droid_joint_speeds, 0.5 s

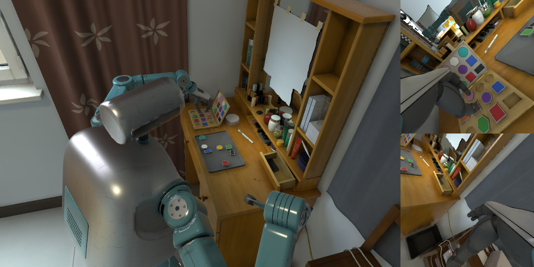R joints -40 66 110 134 102 -99 22, 332 -436 227, 0 0 -100, 100 0 0, 96, tips 15 -12 123, 21 106 124, 4 106 125. L joints 107 55 -89 80 92 -53 -5, 678 315 60, 0 0 -100, -87 49 0, 12, tips 15 -27 124, 15 -66 125, 7 -43 70. Torso joints 120. Base. Camera -105 -576 877, 50 58 -64, 76 -65 0

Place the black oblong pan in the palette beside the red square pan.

[0.00, 0.00, 0.00, 0.00, 0.00, 0.00, 0.00, 0.00, 0.000, 0.000, 0.000, 0.000, 0.000, 0.000, 0.000, 0.000, 0.000, 0.06, -0.14, -0.08, 0.59, -0.42, -0.02, 0.74, 0.86, 0.000, 0.000, 0.000, 0.000, 0.000, 0.000, -0.002, 0.000, 0.004, 0.001, 0.000, 0.000, 0.000]
